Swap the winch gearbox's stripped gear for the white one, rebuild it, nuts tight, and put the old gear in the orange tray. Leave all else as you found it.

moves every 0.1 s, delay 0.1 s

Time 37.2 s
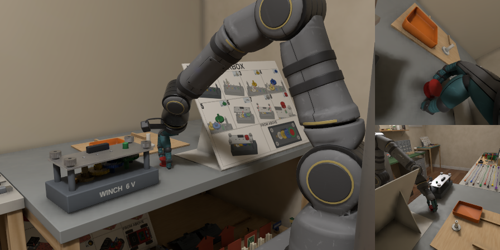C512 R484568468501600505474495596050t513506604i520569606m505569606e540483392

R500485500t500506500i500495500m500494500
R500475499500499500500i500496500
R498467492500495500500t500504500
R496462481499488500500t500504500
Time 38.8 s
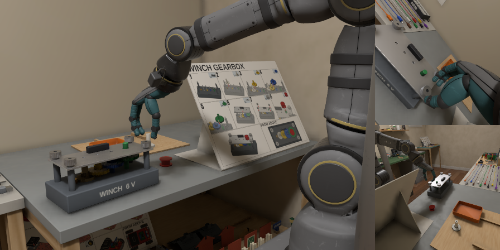C512 R476541433500600500424500565033t513517605i520562605m505562605e562479375

hold
hold
R500503501
R500506501
R500511501
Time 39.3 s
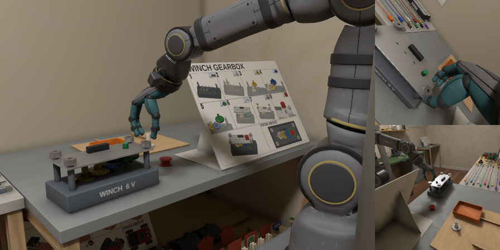C512 R476541433500600500424500565033t513517605i520562605m505562605e562479375

R500513501
R500513501
R500511501500503500500t500503500i500497500m500498501
R500508500500518500500t500504499i500498499m500499500
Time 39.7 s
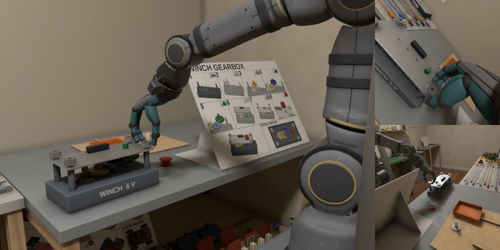C512 R476545433500600500424500565032t513517605i520562605m505561605e561479376

R500504500500535500500t499501500i500499500
R500501501500550500500t500502500i500499500m500499500
R499499502501559500500t500507499i500497500m500497500
R499499502501564500500t499500500i500500501m500500501
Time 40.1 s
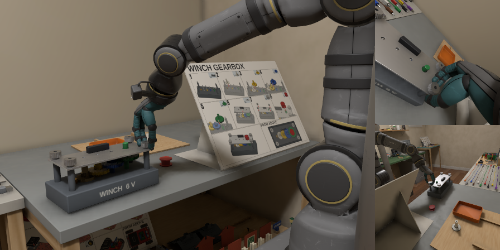C512 R476547433501600498459502591026t513521604i520559605m505560605e556479376

R499499502501567500500t499500500i500499500m500499500
R499499502501567500500t500503500i500495500m500495500
R500499501501567500500t500504500i500494500
R500500500501552499500t500504500i500495500m500495500
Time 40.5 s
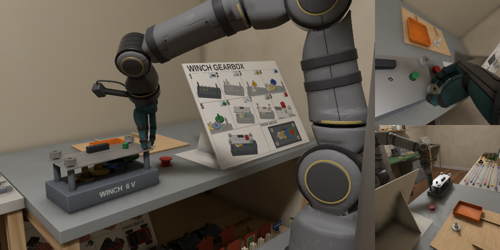C512 R476546433499600499530501595020t512523604i520555606m505555605e543481385

R501500500501533499500t500499500i500494500m500495500
Ri500494500m500495500
Rt501503499i500499499m500499499
Rt502510498i499498499m500498499
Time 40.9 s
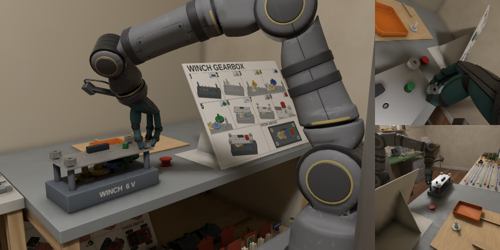C512 R476546433500600500556500583018t512521605i521551606m505552606e537483388

Rt502515497i499496498m500496498
Rt502515496i498494498m500494497
Ri498492497m499493497
R501500501500496500500t502516495i498491497m499492497
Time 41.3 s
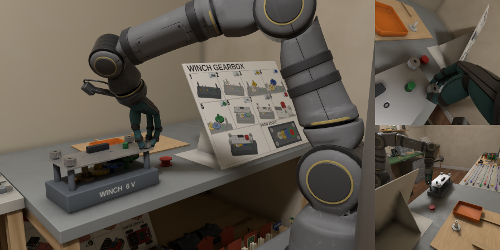C512 R476547433500600500556500583015t512524604i520552605m506552605e537483388

R501500501500486500500
R501500501500472500500t502517495
R500499501500453500500
R500499501500439500500
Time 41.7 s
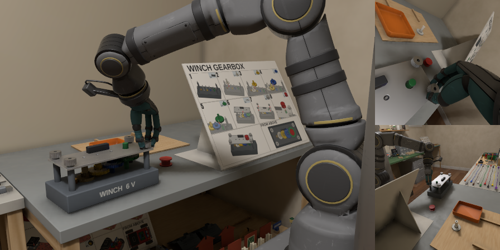C512 R476547433500600500534500594015t513524604i520552605m505552605e542481385

R501500501500429500500
R501500500500427500500
R501500500500432501500
R501500500500437501500
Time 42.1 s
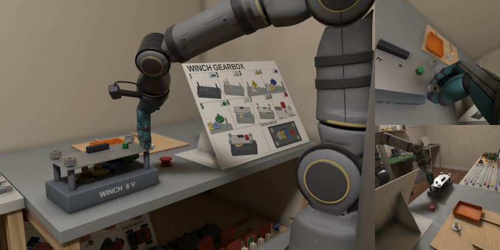C512 R476547433501600499459502591015t513525604i520553606m505552605e556479376

R501500501500442501500t500515495
R501500501500444501500
R501500502500446501500
R501500501500443501500
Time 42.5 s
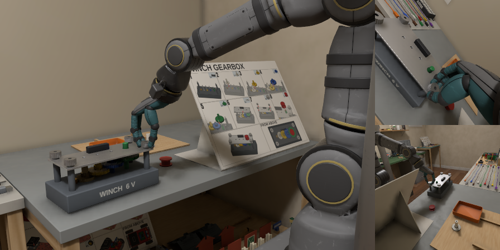C512 R476547433501600499417502555015t513526604i520553606m505553605e560479376

R500500501500438501500t499514495i498489496
R500500501499432502500
R499500501499428502500
R500500501499431502500
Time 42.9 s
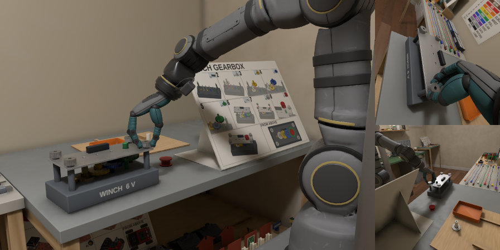C512 R476547433502600500400502491015t512526604i520553605m505553605e555479382

R500500501499441502500
R500500501499470501500t500507498i499495499m500496498
R500500501499510500500t500501500i500501500m500501500
R500500501499545500500t500499500i500501500
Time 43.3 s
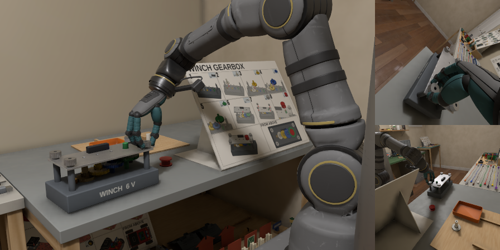C512 R476547433500600501418500443016t513525604i520554606m505553605e542482390

R501500500499565500500t500499500i500502500m500502500
R501500500499570500500t500498500i500502500m500502500
R501499500500567500500t500498500i500502500m500503500
R500499501500563501500t500497500i500504500m500504500
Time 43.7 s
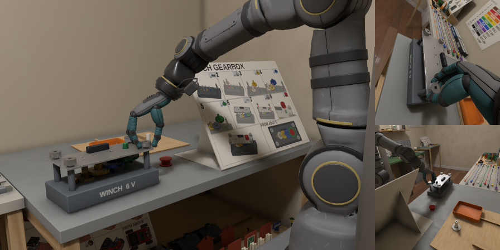C512 R476547433501600499400501502020t512523604i520556606m505556605e553479383

R499499501501558501500i499504500m500504500
R498499501501556501500
R498499500501555501500
R498499501501559501500m499500500
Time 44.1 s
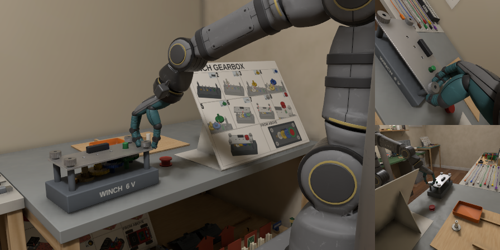C512 R476547433501600499426502567027t512521604i519560605m505560605e560479376

R499499502501563501500m500499500
R499499503502568501500
R499498503502572500500t500501500i501499500m501498500
R499498502502575500500t501504500i501495500m501495500
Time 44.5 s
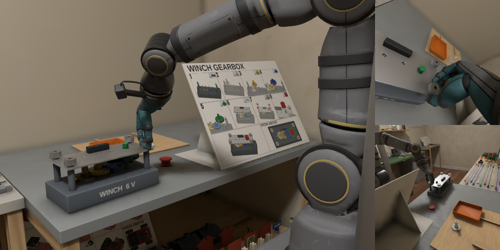C512 R476547433500600498478502597027t512521604i519560605m505559605e555479377

R500498502501574499500
R501500501501549499500t500504500i500494500m500495500
R501500500501514499500t500499500i500494500m500495500
R501500500500476499500i500494500m500495500
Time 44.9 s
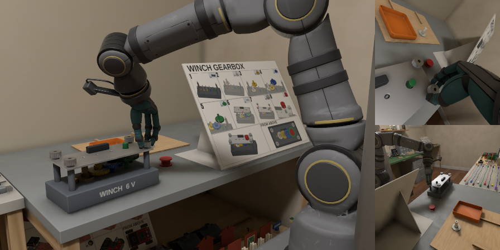C512 R476546433499600500545500589018t512523605i520553606m505554606e540482387

R501500500500449500500i500494500m500500499
R501500500499433500500t500506499i499498499m500497499
R501500499500427500500t501512497i499496498m500495498
R501500499500429500500t501517495i498492496m499492496
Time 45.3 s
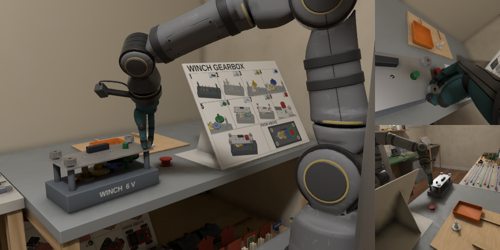C512 R476547433500600499495501600017t513523604i521552606m506553605e549479381

R501499500501435501500i498490496m499491496e530499487
R501499501501440501500t500513496
R501499501501443501500
R501499501500444501500
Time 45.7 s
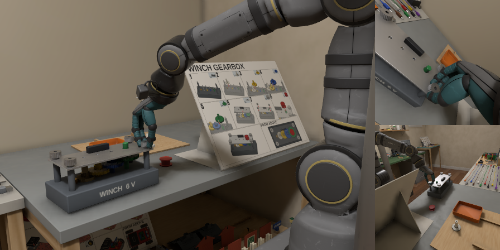C512 R476547433501600499425501566015t513525604i520553605m505552605e560479376

R501499501500442501500
R501499501499438501500
R500499501499433502500
R500499501499428502500
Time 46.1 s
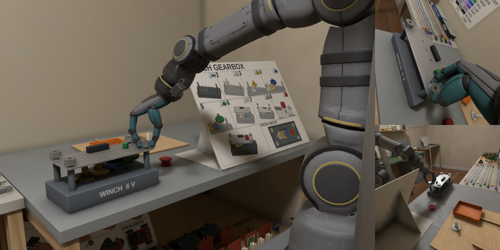C512 R476547433502600500401502516015t513526604i520553605m505553605e558479380

R500499501499429503500
R500499501499437502500
R500499501499459502500t499508498i499493498m500494498
R500499501499498501500t500502500i500498500m500499500
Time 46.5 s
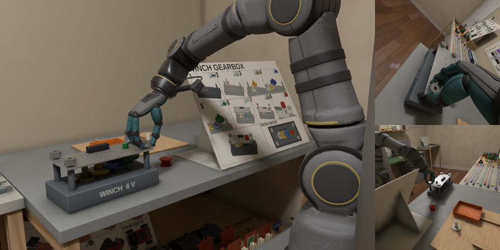C512 R476547433501600500416501446015t513525604i520553605m505552605e544481388

R501499501500535501500t500499500i500501500m500501500
R501499501500560500500i500502500m500502500
R501499500500570500500t500499500i499502500m500502500
R501499500500568500500t500498500i499502500m500502500
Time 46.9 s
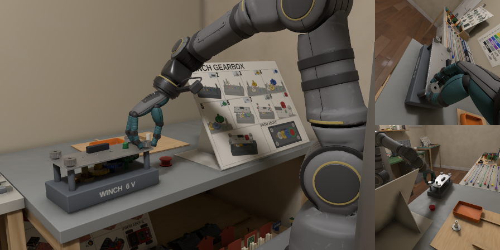C512 R476547433502600500401501486019t513524604i521555606m505555606e552479384

R500499500500564501500t500497500i500503500m500503500
R499499501501560502500t500498499i500503499m500503499
R499499501501558502500
R498498500501557501500m500501500
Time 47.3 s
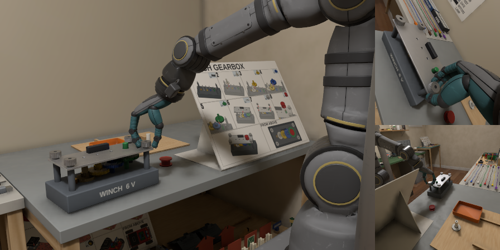C512 R476547433501600499415502552024t513521603i520558605m505558605e561479378

R498498501501559501500t500500501i500502500
R498498502501562501500t500499501i500501500
R499498503501567501500
R499498503502572500500i500501500m501500500
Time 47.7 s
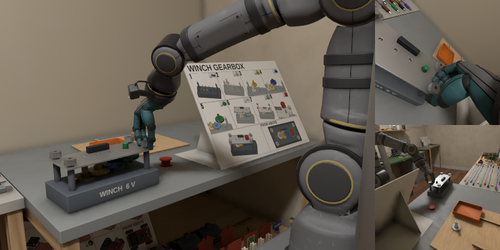C512 R476547432501600498456502590026t513521604i520560605m505559605e558478376

R500498503502575500500t500504500i500496500m501495500
R500499502501576499500
R501499501501562499500t500504500m500495500
R501500500501540499500t500499500i500496500m500495500
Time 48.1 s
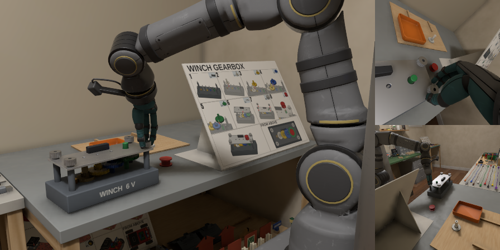C512 R476546433499600499534501594021t513522604i520556605m506555605e545480383

Rm500497500
R501501500500507499500i500496501m500500499
Ri500496500
Ri500495500
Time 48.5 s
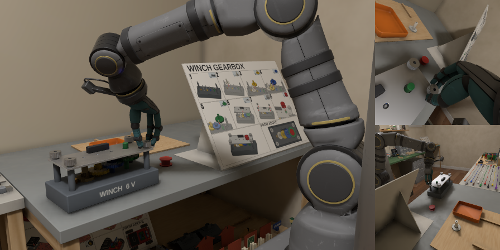C512 R476546433500600500556500583019t513521604i521552606m506554605e537483388

R501500500499497500500t500502500i499498500m500499500
R501500499500487500500t500507499i499497499m500497499
R500500499500473500500t500508498i499496498m500496499
R500499499500455500500t500508498i499495498
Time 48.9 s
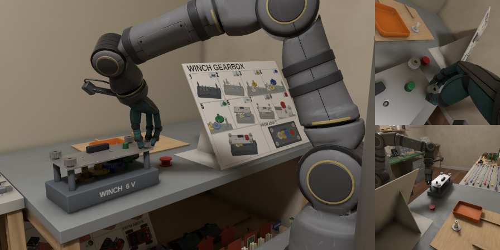C512 R476546433500600500551500586017t513523604i520552606m506553605e538482388

R500499499499440500500t500508498i499494498m499496499
R501499500500430500500t500509498i499493498m499494498
R501500499500426500500t500511497i498492497
R501500499501430501500t500512496i498491497m500493497
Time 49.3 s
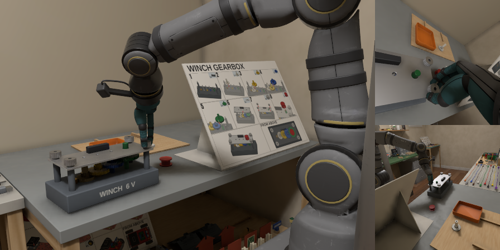C512 R476546433500600499490501599015t513524604i521552605m505553605e550479380

R501499500501436501500t500513496i498490497m500492497
R501499500501441501500
R501499501500443501500t500511497
R501500501500443501500
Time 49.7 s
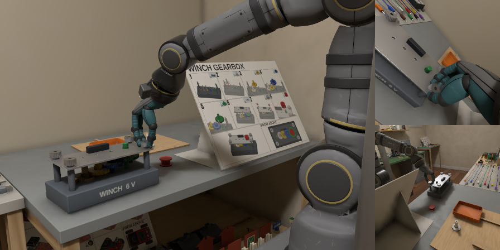C512 R476546432501600499427502569015t513526604i520552606m505553605e559479376

R501500501500441501500
R501500501500437502500
R501499501500432502500
R500499501500427502500
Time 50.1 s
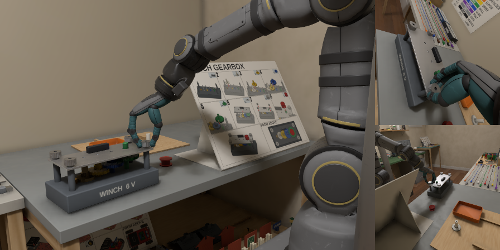C512 R476546433502600499401502511015t513526604i520552606m505553605e558479380

R500499501499431502500
R500499501499441502500
R501500501499470502500t501507498i499496498m500496498
R501500501500510501500t500501500i500501500m500501500
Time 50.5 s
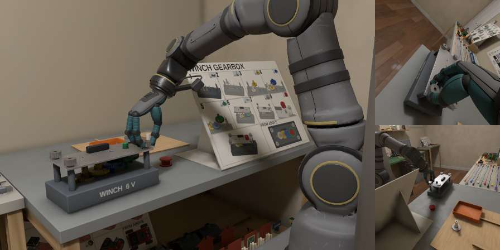C512 R476546433501600500418501443015t513524604i520551605m505552605e543481389

R501500501500545500500t499500500i500501500m500502500
R501500501500566500500t499499500i500502500m500502500
R501500501499570500500t500498500i500502500m500502500
R501499501500567501500t500497500i500503500m500503500
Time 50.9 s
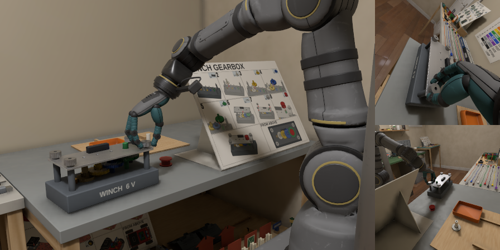C512 R476547433501600500402501482019t512523604i521554606m505555605e549480385

R500498501500563501500i500504500m500504500
R499498500501559501500
R498498500501557501500m500501500
R498498500501557501500
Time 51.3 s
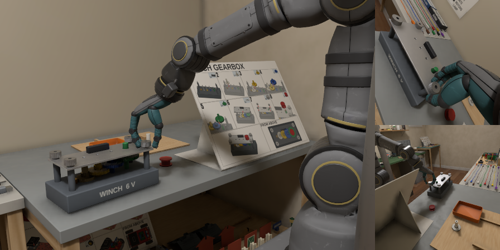C512 R476547432502600499417502556026t512521604i521558606m505559605e560479377

R499499501501560501500i500501500
R499499502502564501500t501499500
R499499503502569500500
R499498503502573500500t501502500i499497500m500498500
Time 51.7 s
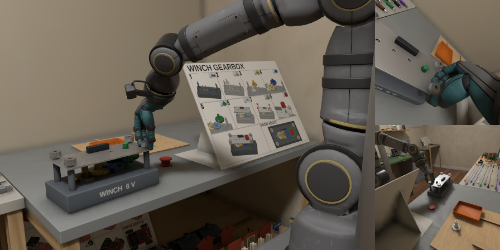C512 R476547432501600498461502592027t512520604i521559606m505559605e557478376

R500498503502576500500t500505500i499494500m500495500
R500499502502573500500i500494500
R501500501501545499500t500504500i500494500m500495500
R501500500501510499500t500499500i500494500m500495500
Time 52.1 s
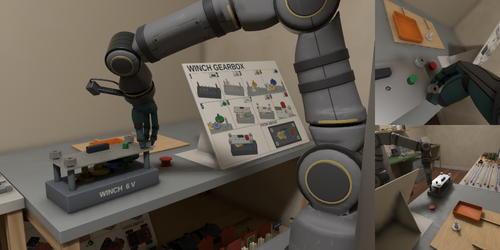C512 R476546433499600500538501592019t512523604i520554606m505555605e544480384

R502500500500472499500t501502499i500498499m500499499
R502500500500447499500t501509498i499496498m500497498
R501500499499432499500t501516495i498493497m500495497
R501500499500427500500t501516495i498492497m500494497
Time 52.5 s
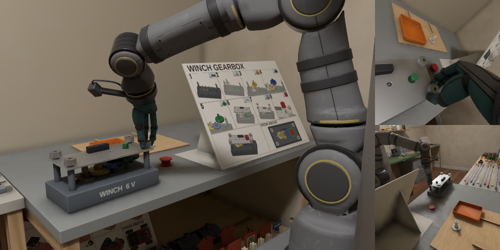C512 R476546433500600499504501600016t514525604i520553605m505553605e549479381

R501500500500429500500t500515495i499491497m500493497
R501499500500434501500i499490497
R501499501501438501500t500513496
R501499501501441501500
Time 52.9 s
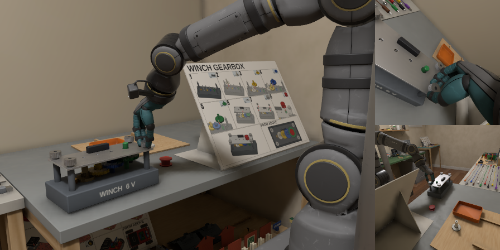C512 R476546432501600499434502575014t513526604i521553605m505554605e559479375

R501500502501443501500
R501500502500441501500
R500500501499437502500
R500499501499432502500
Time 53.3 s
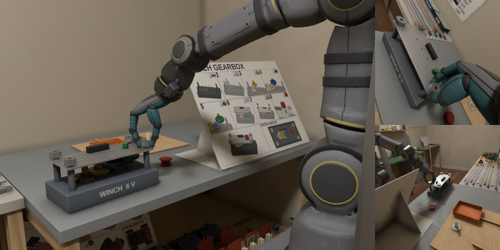C512 R476546433502600500405502530014t513527604i521553606m505554605e559478378

R500499501499428502500
R499499501500430503500e447511529
R499499501499440502500
R500499501499466502500t500507498i499495499m500496499
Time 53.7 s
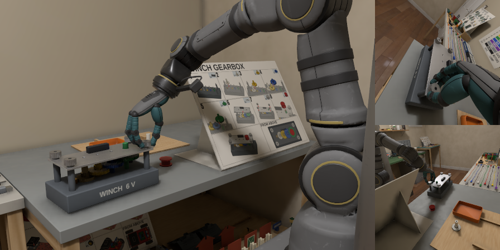C512 R476546433501600500410501456014t513526604i521552605m505554605e547480386

R500499500500506501500t500501500i500499500m500501500
R500499500500541500500t499500500i500501500
R500500500500563500500t500499500i500502500m500502500
R501500501500570500500t500499500i500503500m500502500
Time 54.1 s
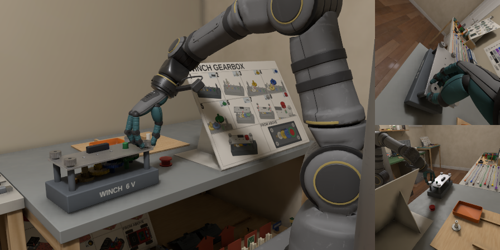C512 R476546433501600500404501470018t512524604i521554606m505555605e548480385

R501499501500568501500t501498500i500503500m500503500
R500498500501563501500i500503500m500503500
R499498500501559502500m500503500
R498498500501557502500m500501500
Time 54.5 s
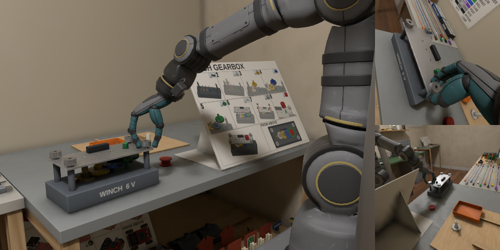C512 R477547433502600499406502534023t513522604i521557606m505559605e559478380

R498498501501557501500m500499500
R498499501501561501500t500499500i499502500
R499499502501565500500t500498500m500499500
R499498503502571500500
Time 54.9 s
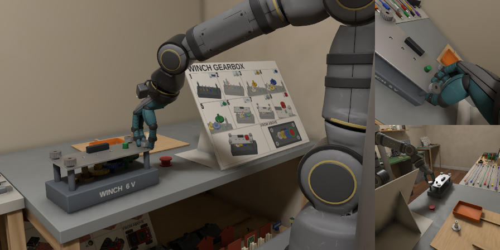C512 R476547432501600498452502588025t513521604i521559606m505559605e558478376

R499498503502574500500t500502500i499495499m500498500
R500498503502576500500t500504500i500493499m500496500
R501499502502574500500m500496500
R501500501501556499500t500504500i500495500m500496500
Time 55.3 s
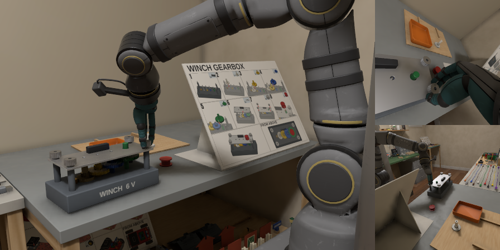C512 R476546433499600499520501598020t513523604i520554605m505556605e548479382

Rt500499500i500501500m500495500
R501500500500514499500t500500499i499500500m501500500
Rt501506498i499497499m500498499
Rt501512497i499494499m500496498
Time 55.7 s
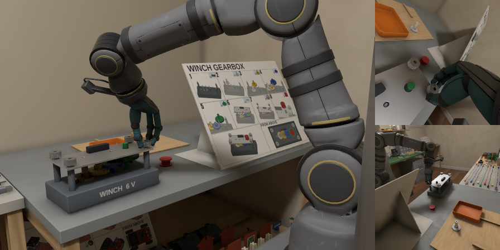C512 R476546433499600500556500583018t513523604i520554605m506554605e537482387

R501500500
R501500500500495500500m499495498
R501500500500484500500t501511498i499493498m499494498
R501500500500468500500t501511497
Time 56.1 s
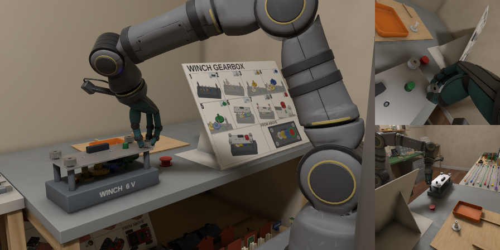C512 R476546433500600500554500584016t513525604i520553606m505553605e537482387

R501500500499450500500t501513497
R501500500499436500500t500510497m500496498
R501500500500428500500t500512497m500495498
R501500500500427500500t500513496i499492497m500494497
